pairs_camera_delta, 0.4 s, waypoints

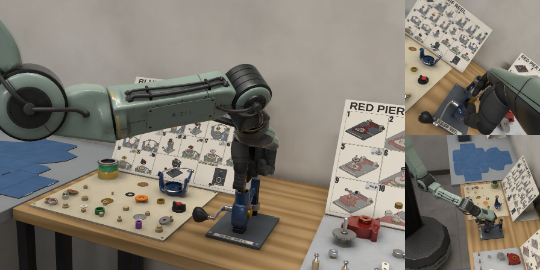R 90 108 936, -7 95 30, 41 -25 88, 9, tips 22 36 129, 24 76 130, 8 52 89, -13 48 79. Base. Camera 440, 5 -97 -25

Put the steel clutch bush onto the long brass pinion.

position x=-1 y=-76 z=-18 grip=+1 thumb thumb_x=+0 thumb_y=+0 thumb_z=+0 index index_x=-1 index_y=+0 index_z=+1 middle middle_x=+0 middle_y=+0 middle_z=+0 ring ring_x=+0 ring_y=+0 ring_z=+0 | base forward=+0 left=+0 turn_left=+0.0
